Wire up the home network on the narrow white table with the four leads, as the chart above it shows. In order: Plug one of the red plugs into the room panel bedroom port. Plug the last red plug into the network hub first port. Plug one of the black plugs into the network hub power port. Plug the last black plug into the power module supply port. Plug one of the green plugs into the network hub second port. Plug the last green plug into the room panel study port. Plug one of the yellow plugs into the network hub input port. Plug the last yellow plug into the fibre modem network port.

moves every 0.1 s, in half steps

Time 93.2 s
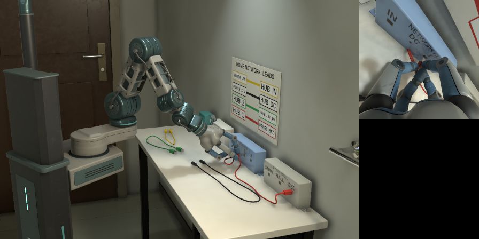C517 R553657657575565507521486403010t500485657i522500658m500514662r512500637e469555667

R498502504484510492500
R500500500490506496500
R500500502
hold
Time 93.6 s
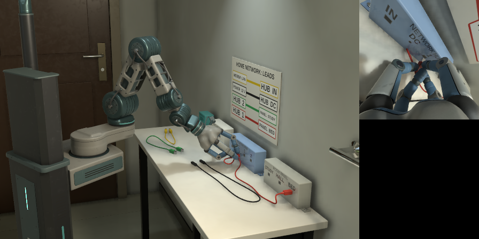C517 R553657658578562498516478404010t500485657i522500658m500514662r512500637e469555670

hold
R504498502
R508496504500498500500
R510498504
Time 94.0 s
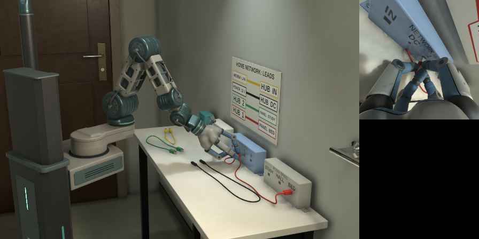C517 R553657658578563498516478404010t500485657i522500658m500514662r512500637e469555671

R510500502
R508500502
R508500502
hold
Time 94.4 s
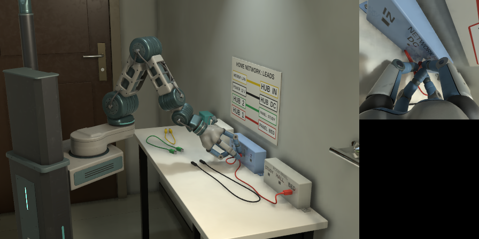C517 R555657658578563499516478404010t500485657i522500658m500514662r512500637e470555671

R506502500
R508504498
R508504498
hold
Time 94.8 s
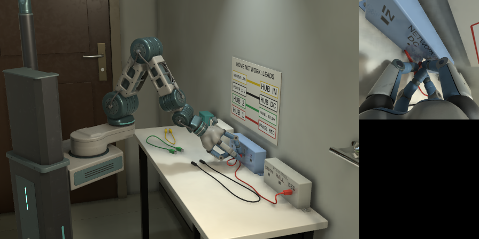C517 R555658658578563499517478404009t500486657i522500658m500514662r512500637e471556670

R508498500
hold
R508496502
R508496504t500497502i501500500
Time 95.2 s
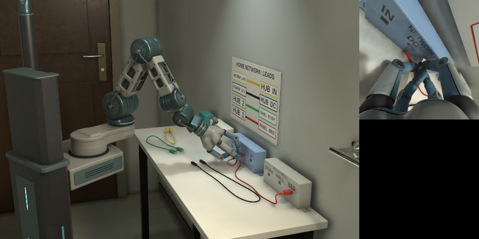C517 R556658658578563499517478404009t500486657i522500658m500514662r512500637e471556670

R508498506t500495503
R508500504500500494500t500495503
R506500502502500492500t500499500m500491495
Rt500506497m500494496
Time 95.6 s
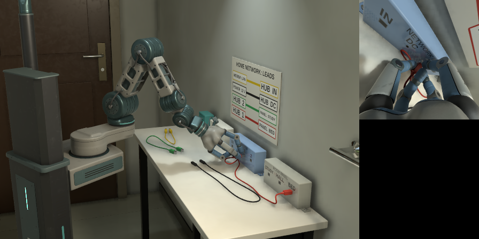C517 R557657659580560499516478404011t500478661i523500658m500508659r512500637e472556670

Rt500512493
hold
hold
Rt500506499
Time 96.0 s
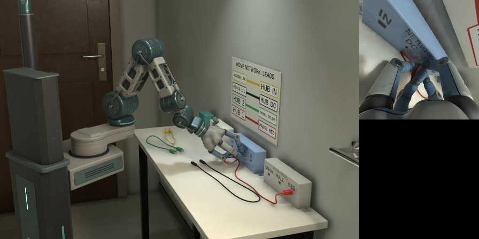C517 R557657659580560500516478404011t500482657i523500658m500512660r512500637e472557670

Rt500507499m500493496
Rt500520496m500493495
hold
R500500498t500522494
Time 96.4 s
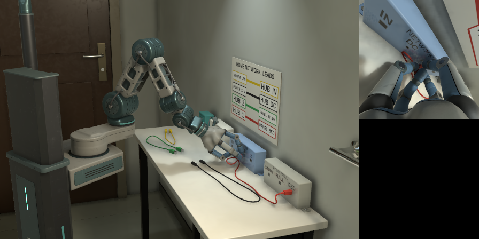C517 R557657659580560500516479404010t500488659i523500658m500518661r512500637e472557670

Rt500527487
Rt500527483
Rt500523482
hold
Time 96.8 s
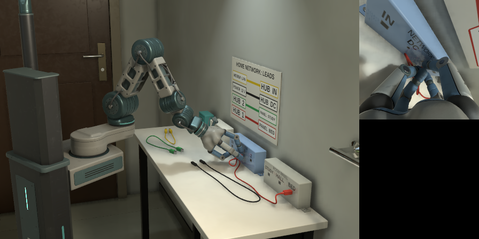C517 R557657659580560500516478404008t500499656i523500658m500527664r513500636e472557670

hold
hold
hold
R502500500
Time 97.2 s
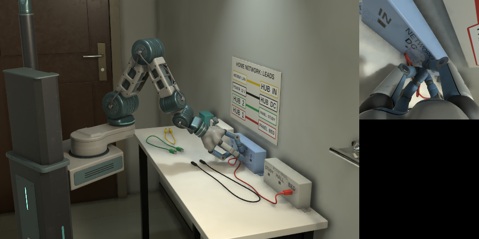C517 R557657659580560500516478404008t500500654i523500658m500527664r513500635e472557669

R506500502
R508498502
R508498502
R506498502
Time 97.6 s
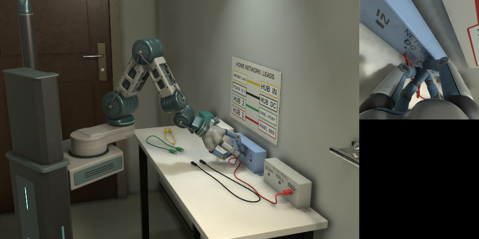C517 R558657659580560499515478404007t500500653i523500658m500527664r513500635e472557670

R504500502500500498500
hold
hold
R498500500
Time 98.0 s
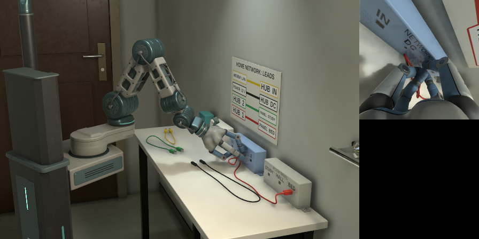C517 R558657659580560499515478404007t500500653i523500658m500527664r513500635e472557670

R490500498500498502500
R482500494500498504500
R474498490502498504500
R470500490502498508500
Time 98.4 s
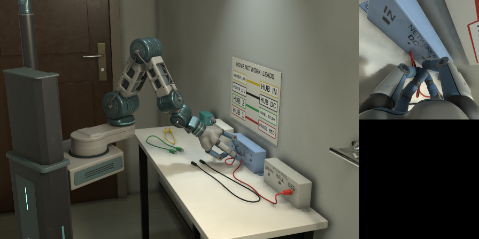C517 R553657657579562501517479404007t500500653i523500658m500527664r513500635e470556669

R470506488502496514500
R468508484504494520500
R468510482504492524500
R470512484504492524500
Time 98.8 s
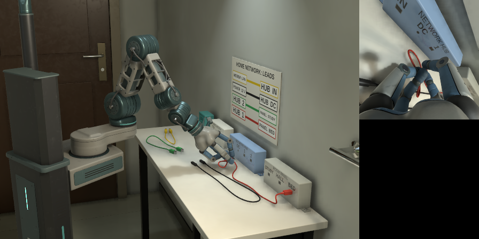C517 R546659654568573506524485404007t500500653i523500658m500527664r513500635e467553668

R476514488504494520500
R486516492504494516500
R494518496502496512500
R498516498500498508500
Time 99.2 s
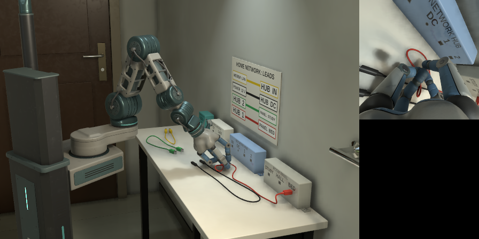C517 R543663653560580509529489405007t500500653i523500658m500527664r513500635e468553666

R498512500
R500506500500500502500
R500502500
hold
hold
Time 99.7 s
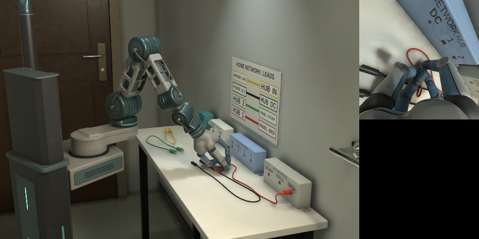C517 R543664653559580510529490405007t500500653i523500658m500527664r513500635e469554665

Rt500483501i510500500m500510499
Rt500485499
Rt500485498m500510499
Rt500491501m500510498
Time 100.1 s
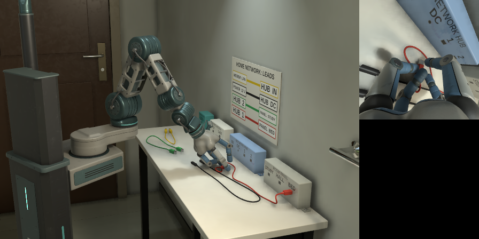C517 R543664653559580509529490405031t500485652i532500658m500536662r512500637e469554665

Rt500495504m500502497
Rt500497505m500497497
Rm500493496
Rt500499502
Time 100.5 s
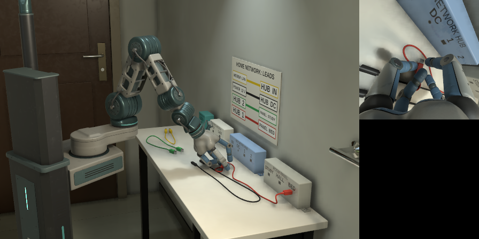C517 R543664653559580509529490405033t500481657i533500658m500534659r512500637e469554665

Rt500499501m500496498
hold
hold
R500494500500500504500
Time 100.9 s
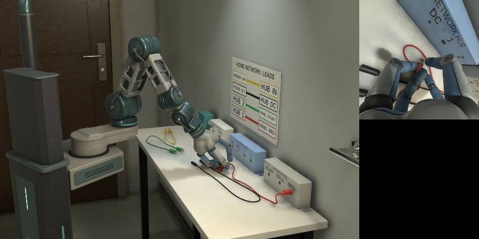C517 R543664653558581510529490405031t500481657i533500658m500531657r512500637e469554665

R502486500500500510500
R502480498498500518500t500499500
R500478494498500526500
R500482490498502530500
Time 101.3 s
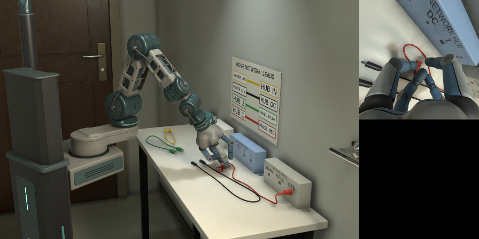C517 R543660652546589509531493405032t500480657i533500658m500531657r512500637e468552669

R498488486496502532500
R498490486496502534500
R498490486498502534500
R498494488498500528500
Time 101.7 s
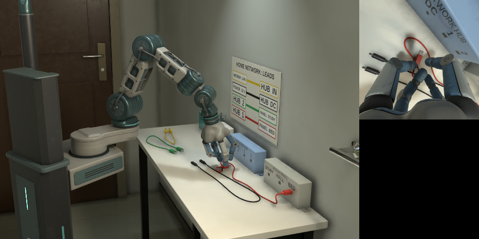C517 R542658649523597506530499405032t500480657i533500658m500531657r512500637e472553669

R498496490498500520500
hold
hold
hold
Rm500489500
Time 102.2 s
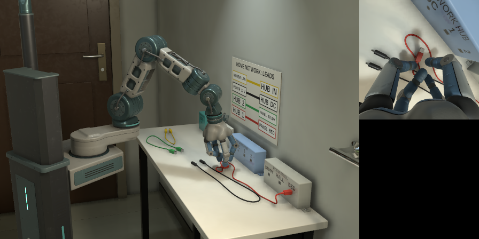C517 R542658648517598505530500405032t500480657i533500658m500531657r512500637e475554668

Rm500490501
R500500500500500502500m500490501
Rm500491500
hold
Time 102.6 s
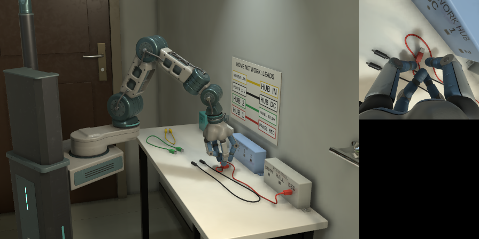C517 R542658648516599505530500405019t500480657i533500658m500519658r512500637e476554668

hold
hold
hold
hold
R502500502500494500500
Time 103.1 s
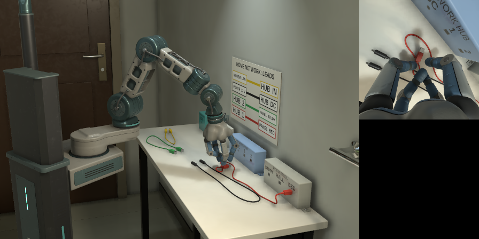C517 R542658648516599505531500405016t500480657i533500658m500516658r512500637e476554668

R504502506498486500500
R508504510498476502500
R510504512498470504500
R510506512498466504500
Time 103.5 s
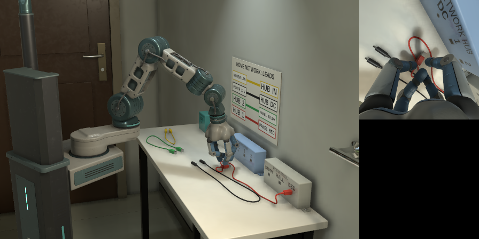C517 R543659650513599507548499412016t500480657i533500658m500516658r512500637e478555668

R510506512498468504500
R508504512498474502500
R506502508500482502500
R502500504500490500500
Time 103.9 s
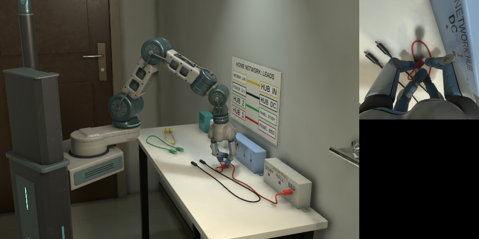C517 R545660652510599508563500422016t500480657i533500658m500516658r512500637e481556667

hold
R500500500
hold
R500502500
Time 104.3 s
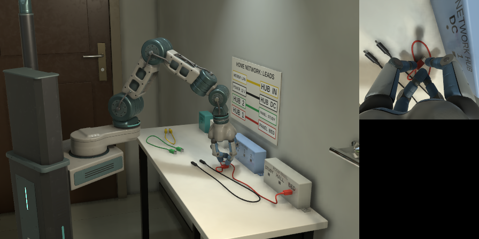C517 R545660652510599508563499422016t500480657i533500658m500516658r512500637e481556667

R498506500498500502500
R498512500498498504500
R500516500
R500518498498498502500
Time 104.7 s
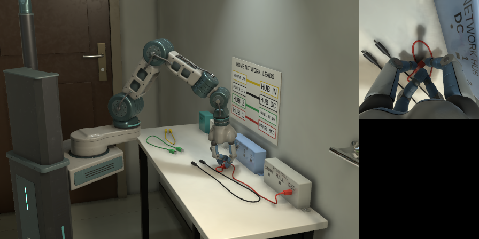C517 R544663652508599507564500423016t500480657i533500658m500516658r512500637e482557667

R500516498500498500500
R500512500502500498500
R498510498502500496500
R498506500
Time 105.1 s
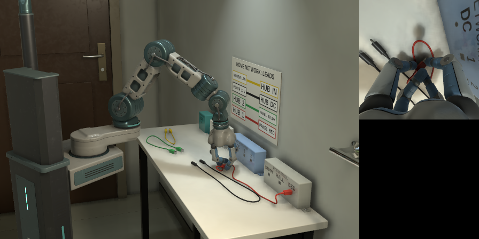C517 R544665652510599508565499424017t500480657i533500658m500516658r512500637e483558666

R500504500
hold
Ri499500499
hold
Rt500504500m500496500
Rt500506500i500500501m500495500
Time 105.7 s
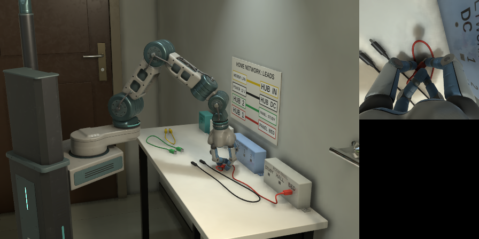C517 R545665652510599508565499424016t500480657i533500657m500516658r512500637e483558666

Rt500508500m500495500
Rt500508500i500500502m500495500
Rt500509498m500493498
Rm500491497
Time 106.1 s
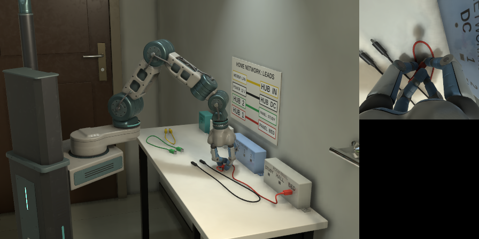C517 R544665652510599508565499424011t500485659i533500658m500514660r512500637e483558666

Rt500508495m500491495
hold
hold
hold
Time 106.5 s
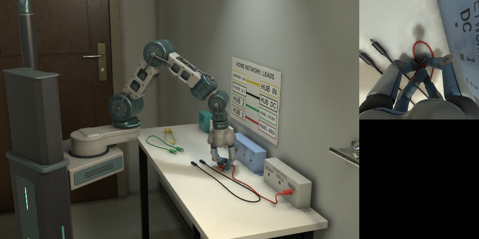C517 R544665652510599508565499424010t500485658i533500659m500514659r512500637e483558666

Rt500499498i501500498m500496497
Rt500498498i503500499m500495497
Rt500498497i504500499m500494496
Rt500501498i503500499m500492496
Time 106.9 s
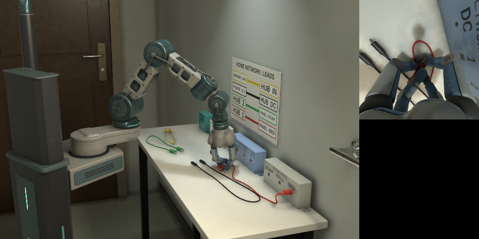C517 R545665652510599508565499424012t500481657i535500657m500513657r512500637e483558666

R500500500502500500500t500504498i500500499m500492496
R500498500504500496500t500508500i497500500m500492497
R498494498508502490500t500511500i496500500m500493498
R496490498514500482500t500513500i497500501m500493499
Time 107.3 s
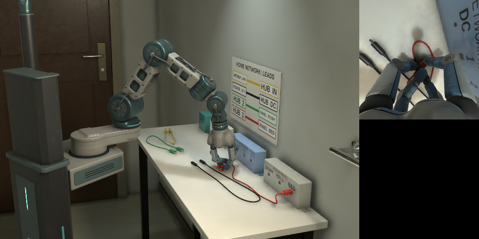C517 R544665652514598511564500423010t500483658i534500657m500513658r512500637e482557665

R496486496518500478500t500513498
R496486496520500478500t500511496i500500501m500488495e474496478
R496486498520500478500
R496486500518500478500
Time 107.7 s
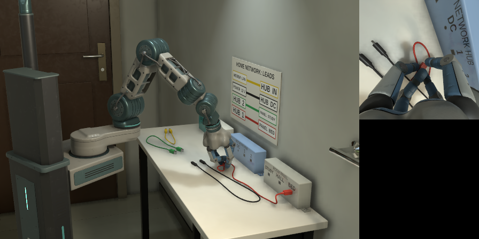C517 R544662652529593524564500423010t500488660i532500658m500516661r512500637e476556660

R498486496518500478500
R498490498514498482500
R498494498510498488500
hold
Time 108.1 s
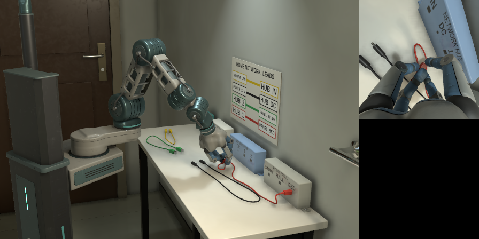C517 R544659652541585533564499424010t500488659i533500658m500516661r512500637e474556655

hold
hold
Rt500491500i490500500m500494495
Rt500485499
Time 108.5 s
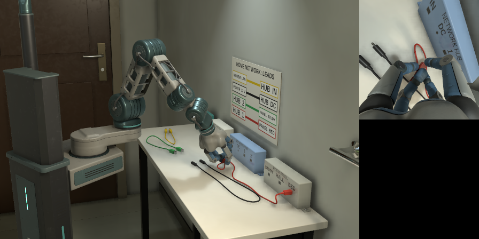C517 R544659652541585534565499424012t500483660i529500658m500514659r512500637e474556655

Rt500485497m500494495
Rt500487497i494500499m500493495
Rt500502500i498500500m500499500
Rt500510501i499500500m500501502
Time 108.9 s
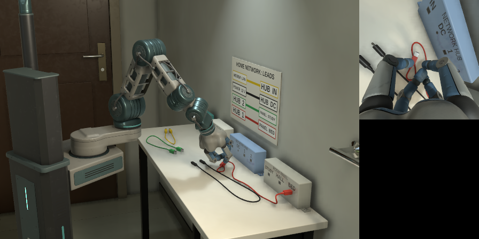C517 R544659651541585534565499424017t500472658i522500658m500509655r512500637e474556655

Rt500513501m500503503
hold
Rt500504499
Rm500501500
hold
Rt500501500
Rt500496500i511500500m500509500
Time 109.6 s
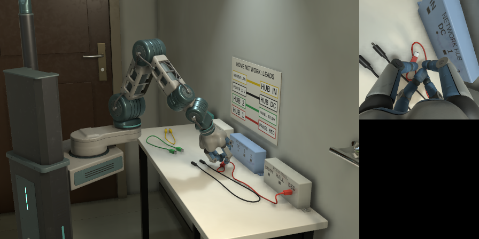C517 R544659652541585534565499424009t500484657i522500658m500512657r512500637e474556655

hold
Rm500507500
Rt500499500
hold
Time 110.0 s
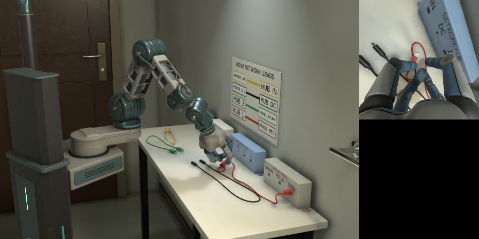C517 R544659652541585534565499424021t500480657i532500658m500520657r512500637e474556655

hold
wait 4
R500498504498494502500
R498498510498484504500
R498498516496474506500
